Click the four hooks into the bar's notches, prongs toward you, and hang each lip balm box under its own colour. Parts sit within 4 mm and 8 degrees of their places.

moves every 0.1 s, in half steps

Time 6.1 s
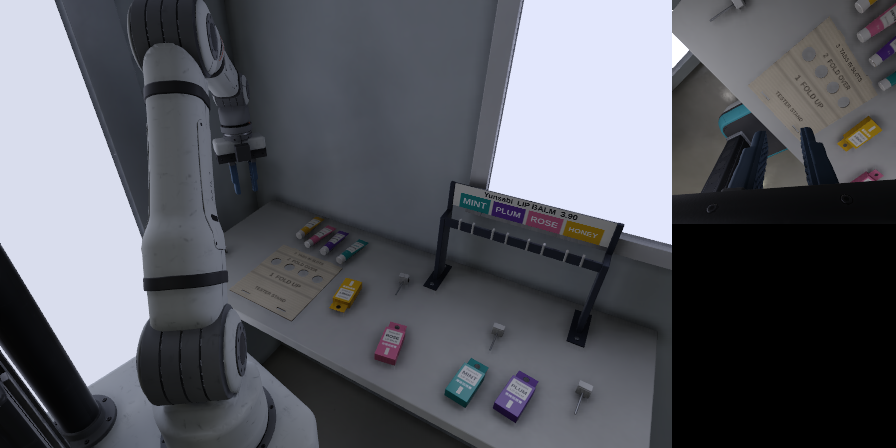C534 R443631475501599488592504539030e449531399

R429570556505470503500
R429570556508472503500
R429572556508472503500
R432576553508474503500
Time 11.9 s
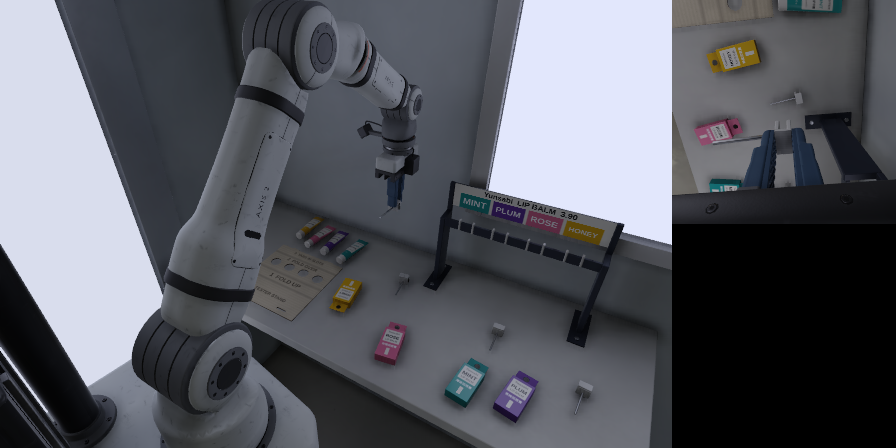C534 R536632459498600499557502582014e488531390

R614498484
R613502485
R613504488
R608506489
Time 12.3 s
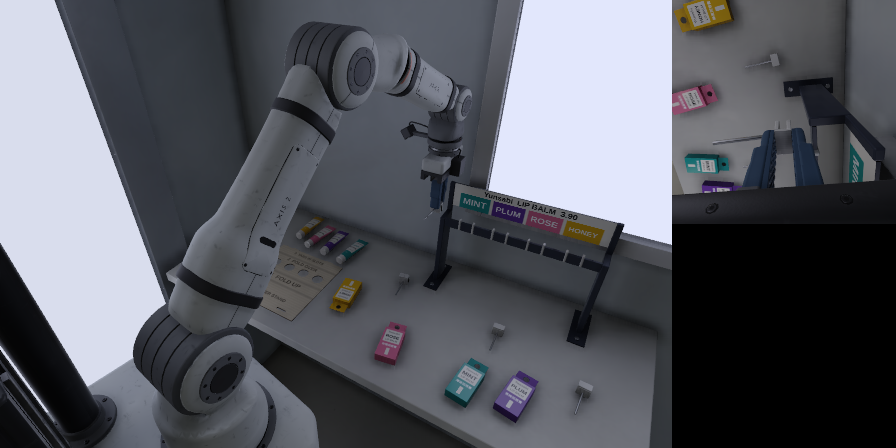C534 R560633456499600499557501582014e501538391

R598506490501498499500
R573512491
R546518494
R521514500
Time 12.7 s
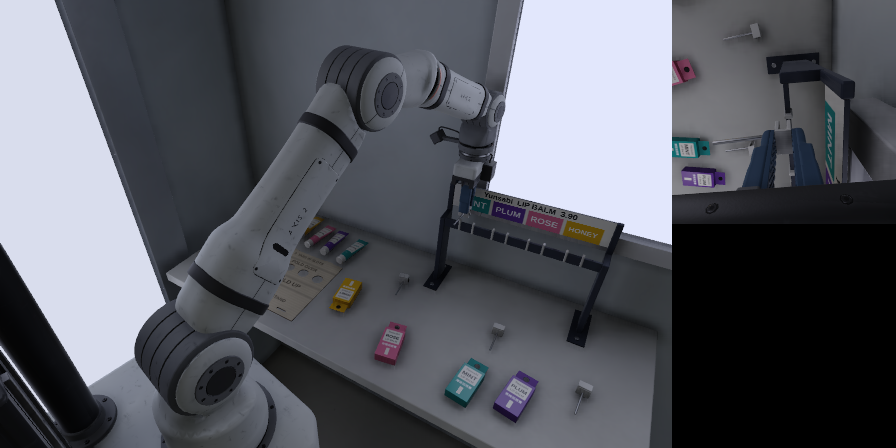C534 R573636454499600500556501583014e510546392

hold
R500500500501500499500
hold
hold
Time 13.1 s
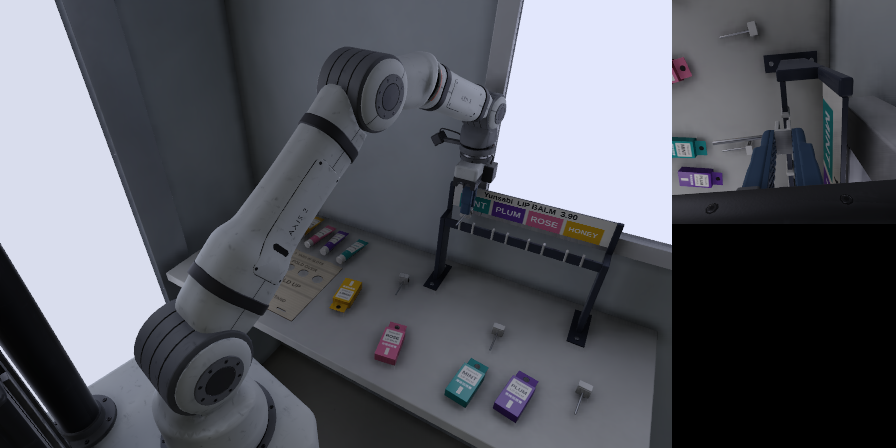C534 R573636454500600500556500583014e510546392

hold
R501504499
R501508499
R504510499
R504510499
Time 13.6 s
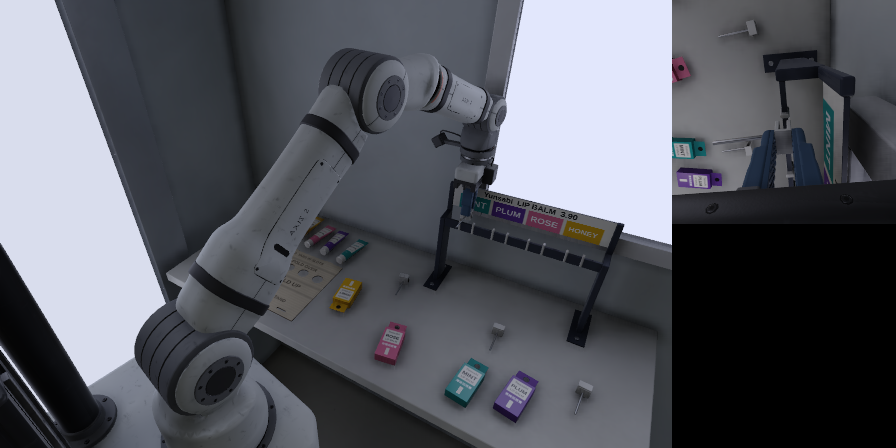C534 R574637454500600500556500583014e511547393

R504510499
R504510499
R503510500
R500510500
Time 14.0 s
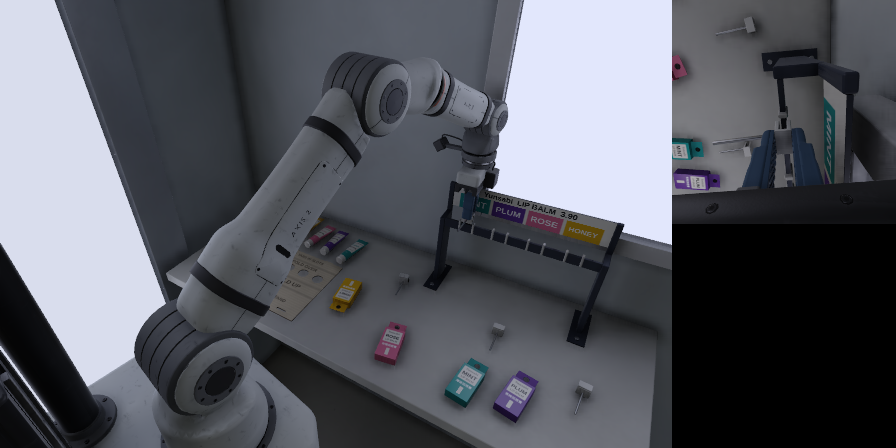C534 R575640454500600500556500583014e512548393

R497510500
R499510499
R500512500
R500512500
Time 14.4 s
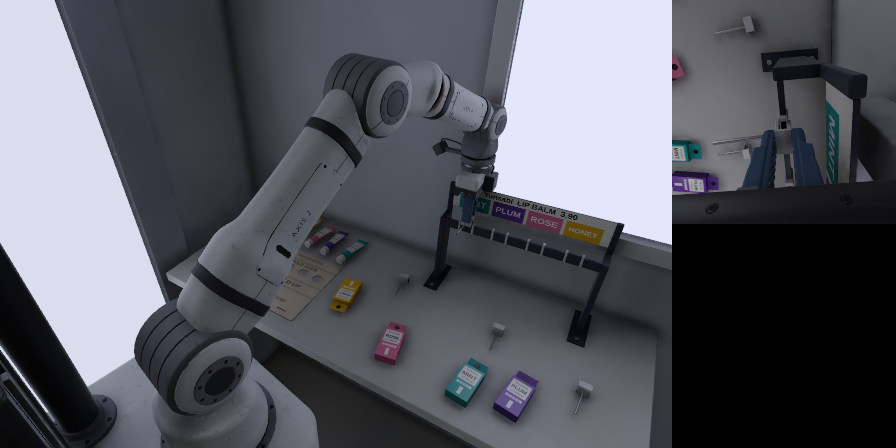C534 R575642454500600500556500583014e512549393

R500512500
R499512499
R499512499
R500510500
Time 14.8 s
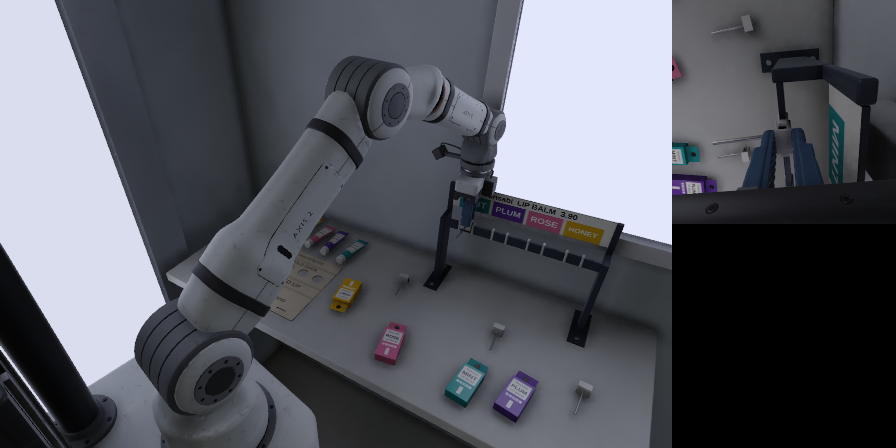C534 R575645454500600500556500583014e512550394

R500510500
R500510500
R499510499
R499516499
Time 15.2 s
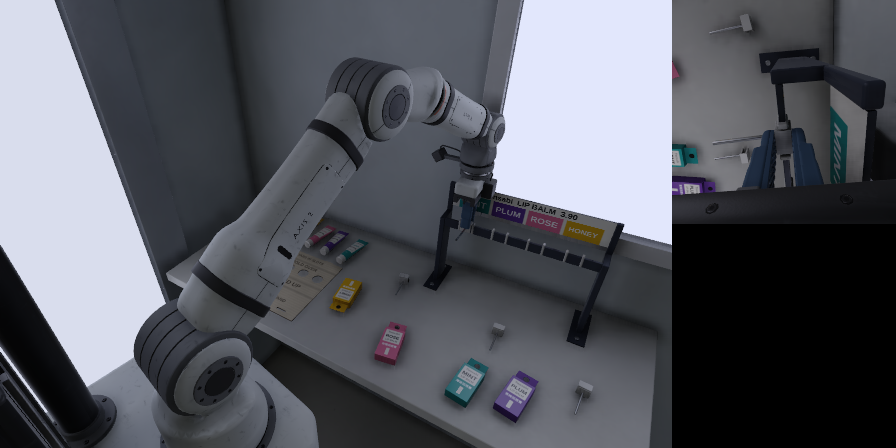C534 R575646454500600501556499583014e513550394

R499520499
R499524499
R499530499
R499534499
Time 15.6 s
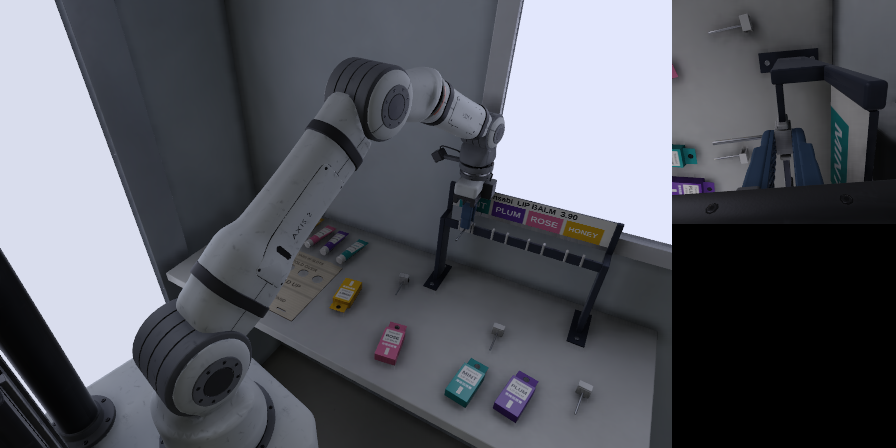C534 R575646454501600501556499583014e513550394

R499538499
R499542499
R501502501499500501500
hold
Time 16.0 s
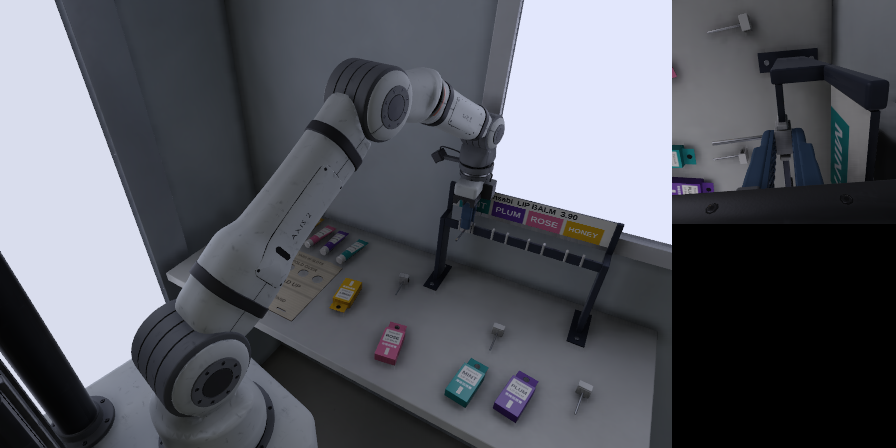C534 R575646454501600501556499583014e513551394

hold
hold
hold
hold
R497500500499500501500
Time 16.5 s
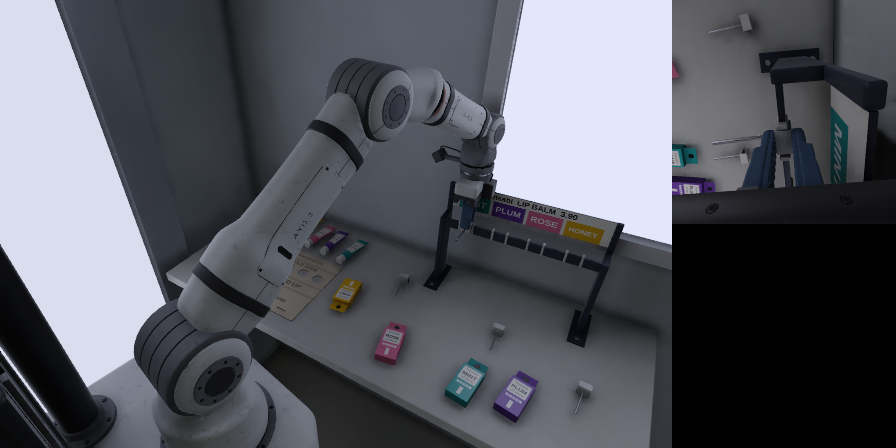C534 R575646454500600501556499583014e513550394

R497496500
hold
hold
hold
R499498499500500500500
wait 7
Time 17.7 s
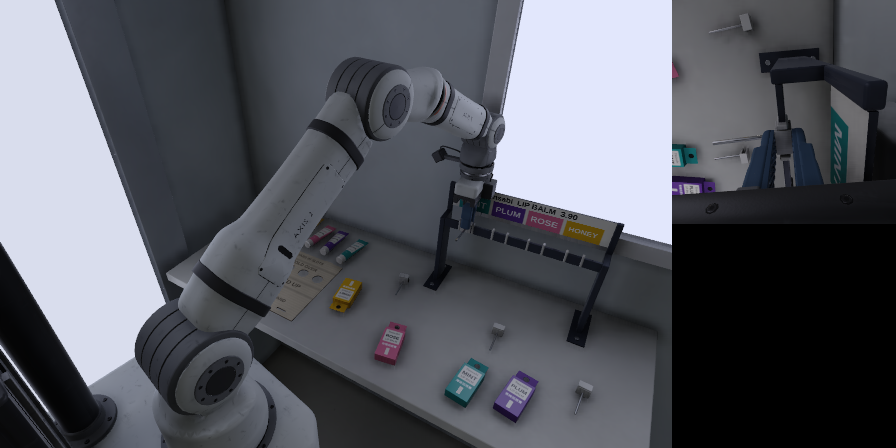C534 R575646454500600500556499583014e513550394

R499498499500500500516
hold
hold
R500500500
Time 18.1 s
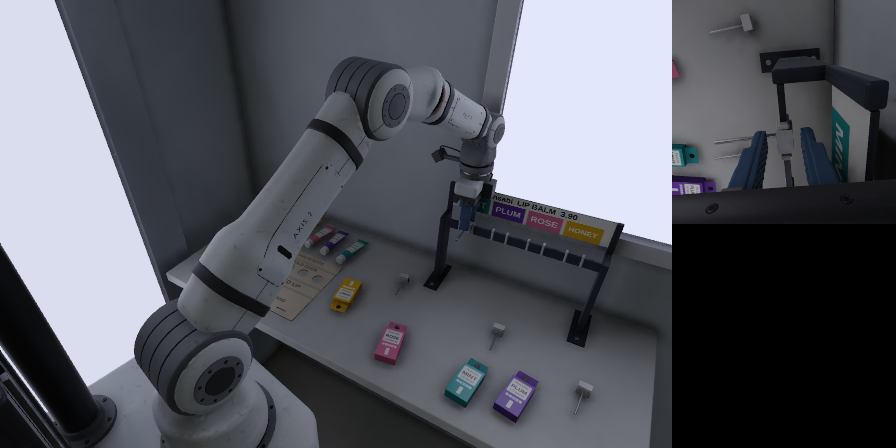C534 R575646454500600501556499583030e513550394

hold
hold
R500496500
R500480500
R497464497
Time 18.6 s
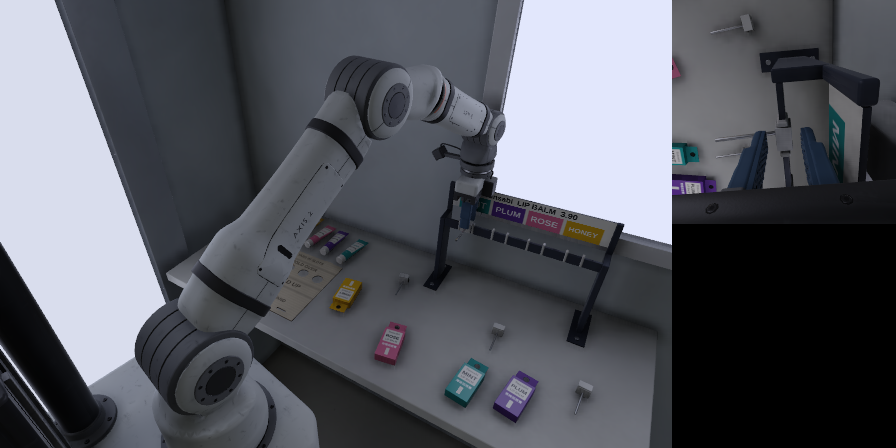C534 R575643454500600500556499583030e512550394

R490458474499500501500
R483466445
R479482417
R477500402
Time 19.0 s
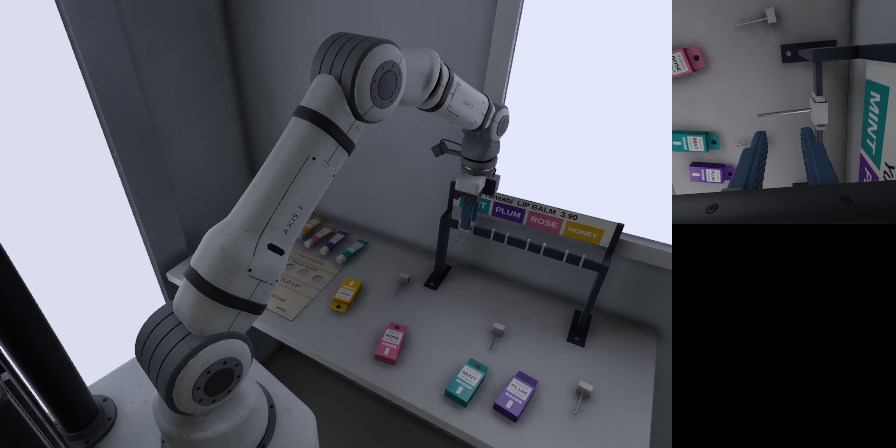C534 R571638441500600500556500583030e509541387

R490524402
R508546413
R529568431499500501500
R543578449
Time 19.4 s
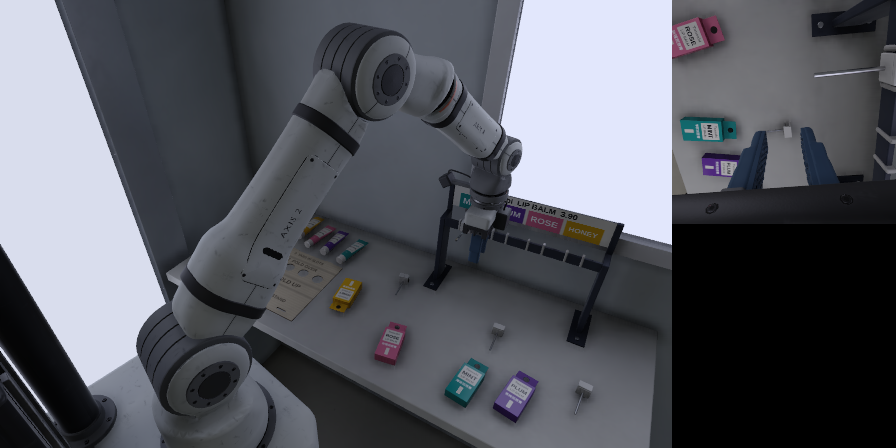C534 R574648425499600500556500583030e510537379

R550584460499498501500
R553586466
R547590471500496500500
R540592475
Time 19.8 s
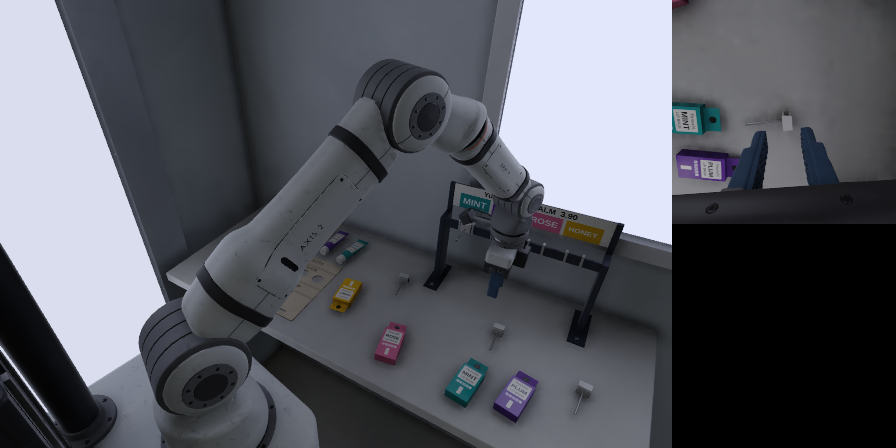C534 R584667418499600499554501584030e522548380

R528590483
R516584488
R506568495
R501548499500498497500
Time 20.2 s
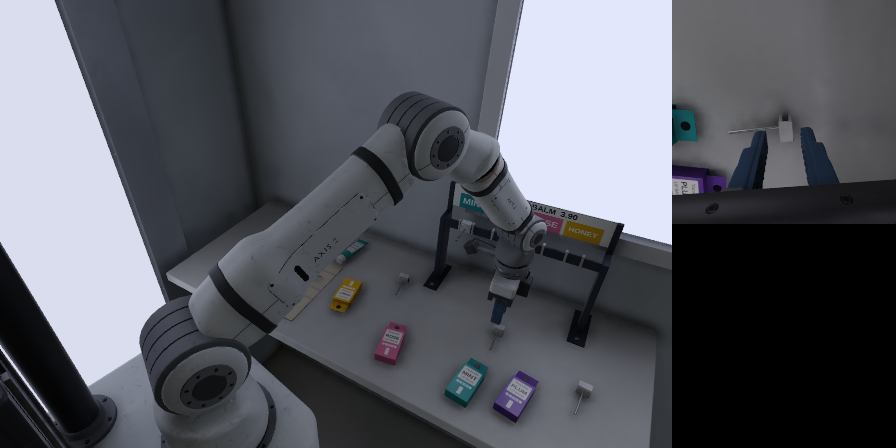C534 R588683416499600499554501584030e529559382

R500524500
hold
hold
hold
hold
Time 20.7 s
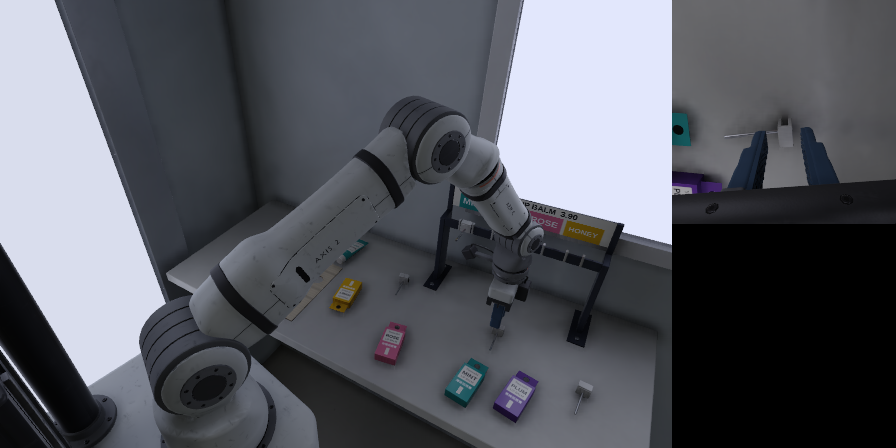C534 R587685416500600499554501584030e530561383

R506512497
R512526495503502500500
R512532495
R504528496
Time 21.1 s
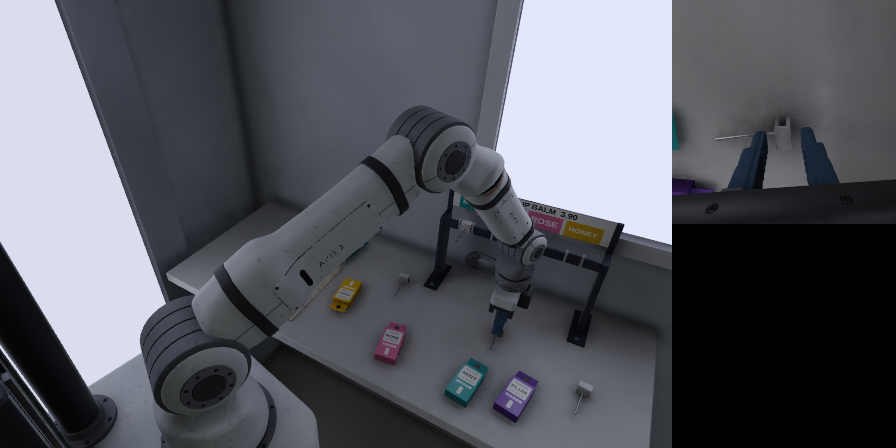C534 R589690415500600501554500584030e532564382

R500516500
hold
hold
R500498500500500500470
hold
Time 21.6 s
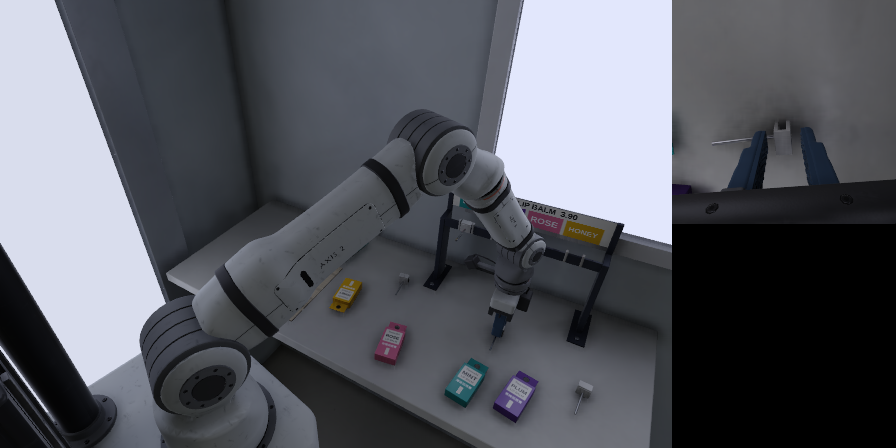C534 R589691415500600501554500584030e533566383

hold
hold
hold
hold
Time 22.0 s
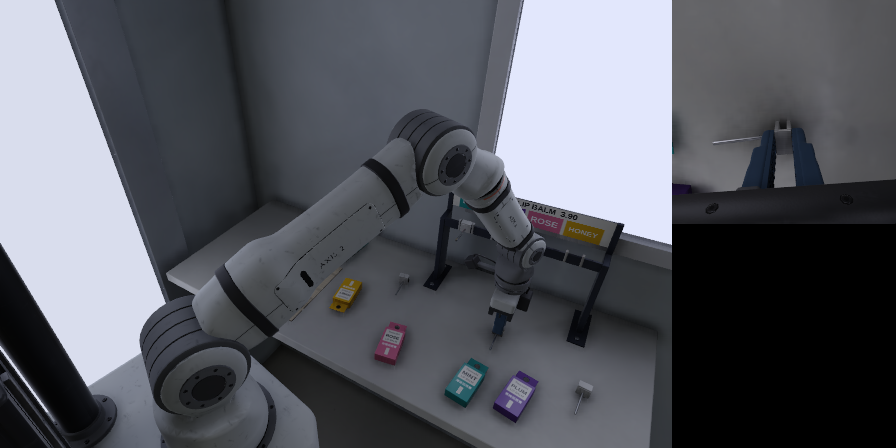C534 R589691415500600501554500584014e533565383

hold
hold
R499478499
R499452499
R499422501
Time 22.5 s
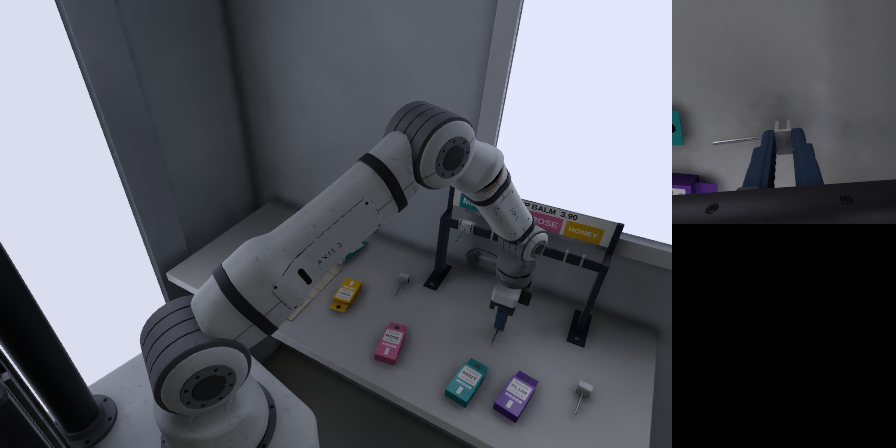C534 R589685415500600501554499584014e531562382

R494406505499500501500
R491396511
R488394513499502501500
R485392516
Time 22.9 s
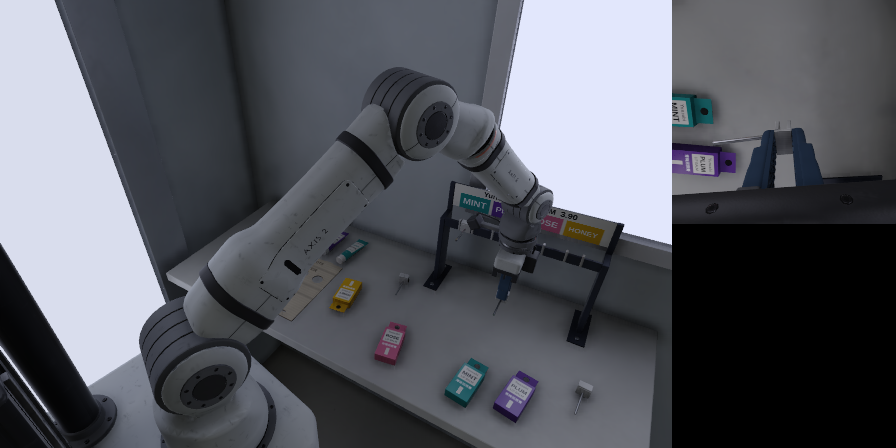C534 R587664417499600500555500584014e524550379

R480392520
R480394526
R485398532500502500500
R498414552
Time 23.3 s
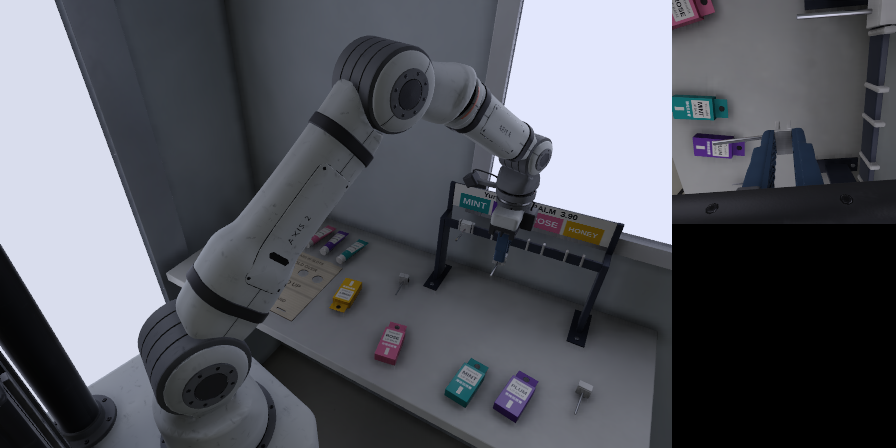C534 R584642423500600500556500583014e516541378

R513434574
R525466585
R534490583499500499500
R528512561
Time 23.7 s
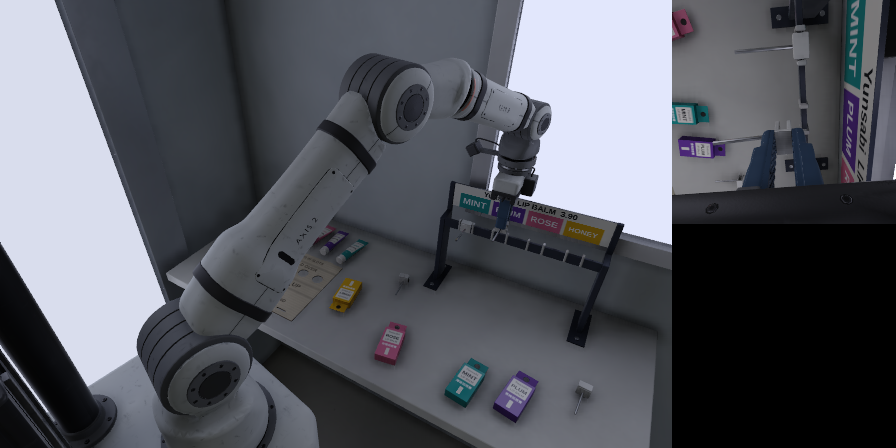C534 R589636440500600499556501583014e517547385

R518520538
R509516516
hold
hold
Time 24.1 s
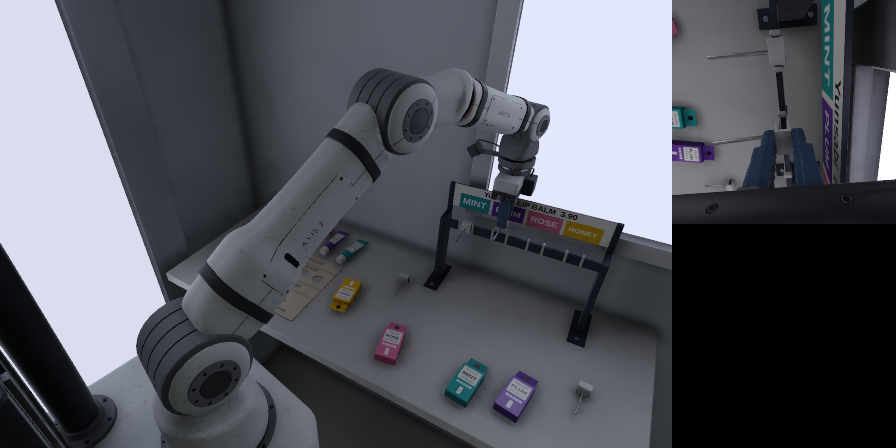C534 R590638443500600499556501583014e520553389

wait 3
R500502500
R499504499
R499508499
R500510500
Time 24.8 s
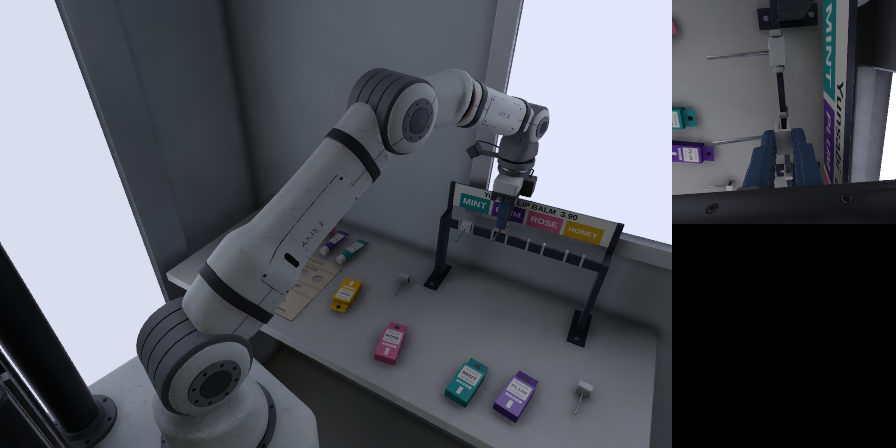C534 R590639443500600499556501583014e520553389

R500512500
R500512500
R499510499
R499510499
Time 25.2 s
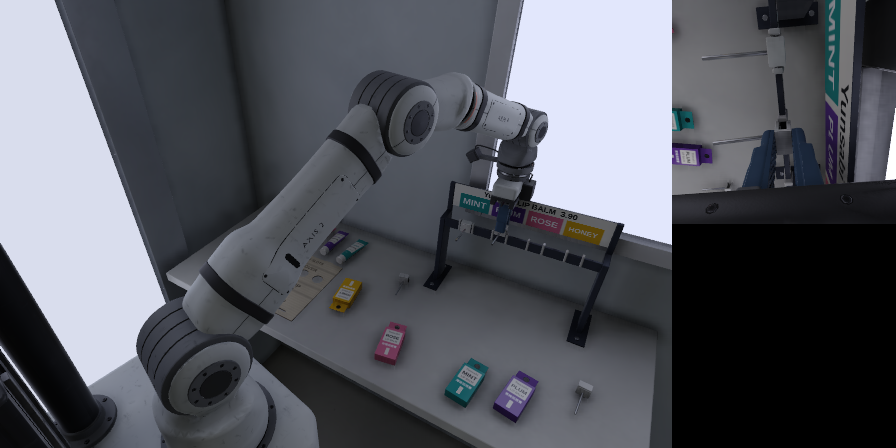C534 R590642443500600499556501583014e520554389

R500512500
R500512500
R500512500
R500510500
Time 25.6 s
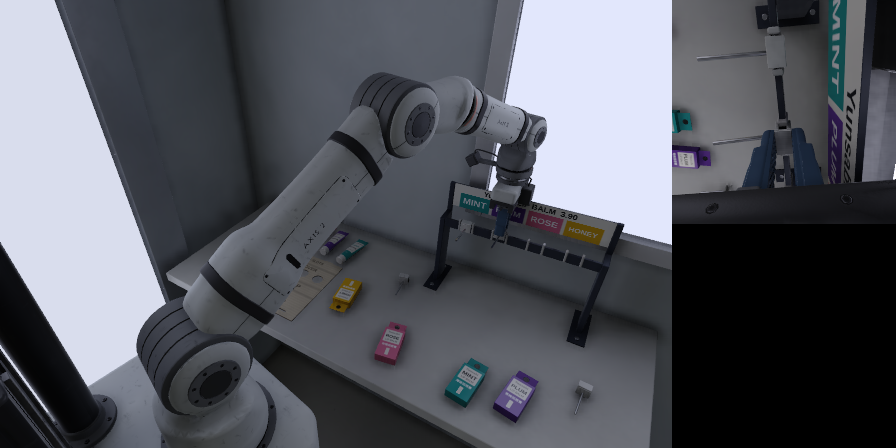C534 R590644443500600499556501583014e521555389

R500510500
R500510500
R499512499
R499514499
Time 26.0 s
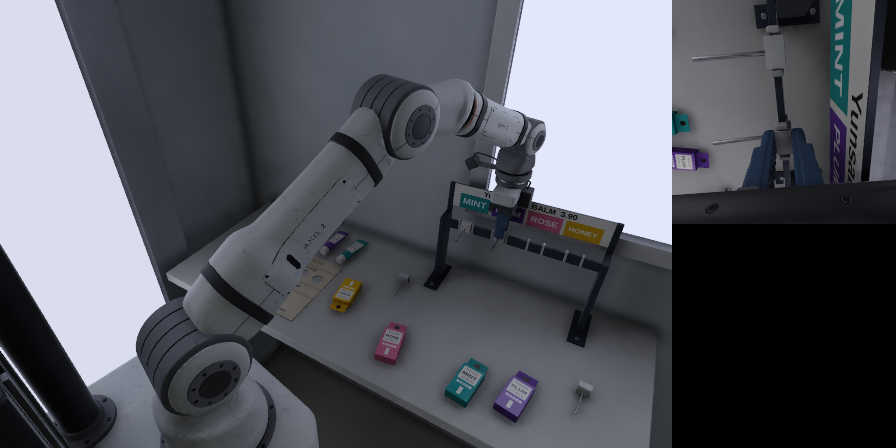C534 R591646443500600500556500583014e521555390

R499518499
R499522499
R499528499
R499532499
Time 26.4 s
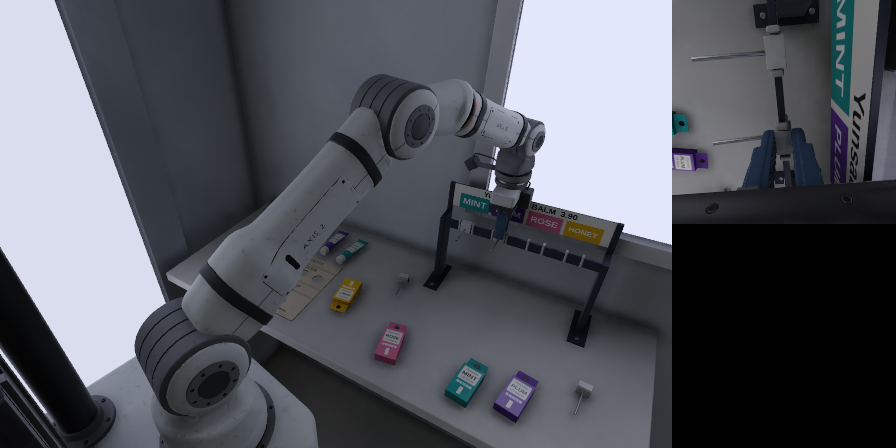C534 R591646443501600500556500583014e521555390

R499534501
R499540501
R503504503500500500500
R501504501499500501500
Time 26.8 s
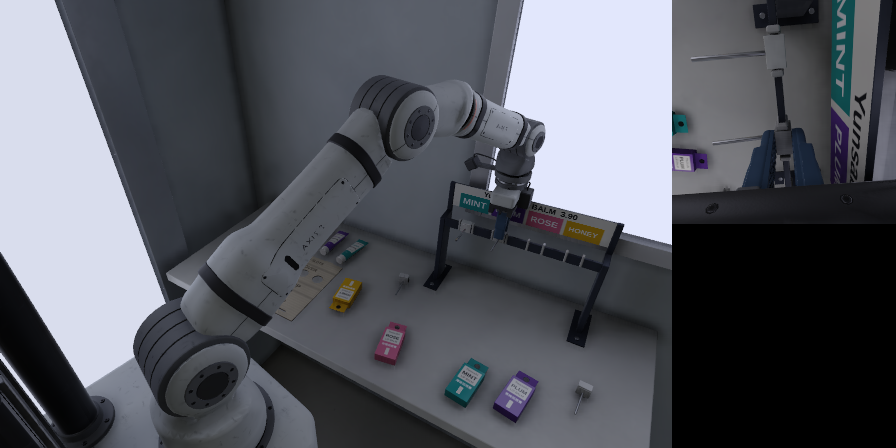C534 R591646443501600500556499583014e521555390

hold
hold
hold
hold
R500500500
